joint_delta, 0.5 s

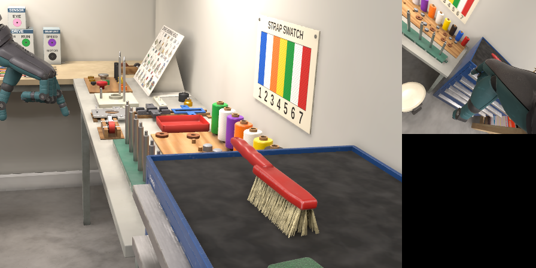R joints 65 106 97 33 -88 -61, 394 -489 304, 0 0 -100, 100 0 0, 64, tips 15 -9 122, 16 103 119, 6 37 87, -9 32 80, -19 33 75. Torso joints 607. Base. Camera 404 -1589 589, 26 92 -28, 96 -26 4

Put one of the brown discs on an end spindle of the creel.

R451569490484467576475t500519491i499483497m500500500r500499498l501499496 B500500500
